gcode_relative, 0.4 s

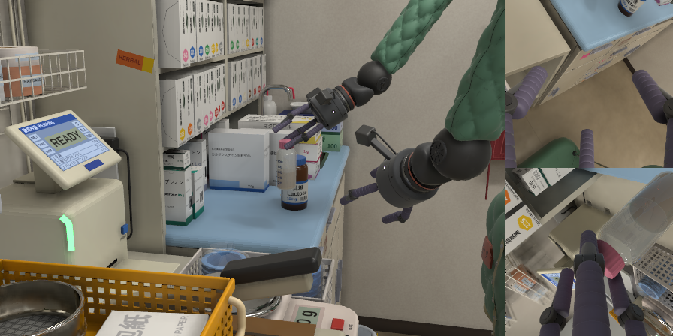R 589 -254 222, 78 33 -53, -49 -21 -85, 40. L 390 25 179, 50 -70 -51, -16 -65 74, 83. Camera 368 982 473, 22 -94 -25, -97 -23 -1

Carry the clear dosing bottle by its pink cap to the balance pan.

T1 G91 G1 X-3.1 Y78.0 Z39.1 A0.0 B-0.1 C7.6 S0.4
T2 G91 G1 X-5.7 Y16.6 Z4.9 A0.8 B0.5 C0.3 S82.9
